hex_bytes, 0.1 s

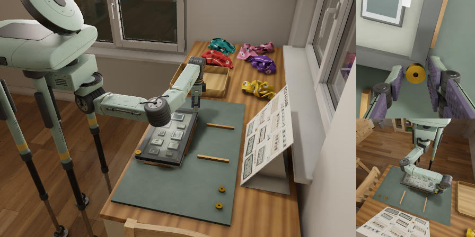R 80 852 1272, 0 100 0, 3 0 100, 32. Base. Camera 922, -1 59 81, 100 2 0

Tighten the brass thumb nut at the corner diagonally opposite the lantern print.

8008008008027FF61EBAF800800800
